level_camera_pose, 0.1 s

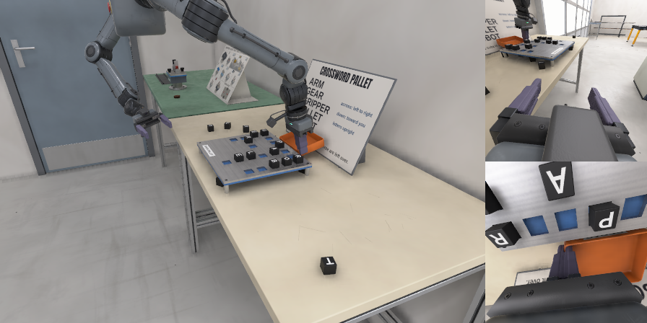R 198 441 969, 21 97 7, -36 1 93, 2. L -344 430 1163, 65 18 -74, -76 18 -63, 94. Base. Camera 1324, -1 45 89, 100 2 0
R549610492521597507464501593002 L414608541565518426424518437094 B500500500

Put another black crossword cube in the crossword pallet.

R548614492519598507464501593000
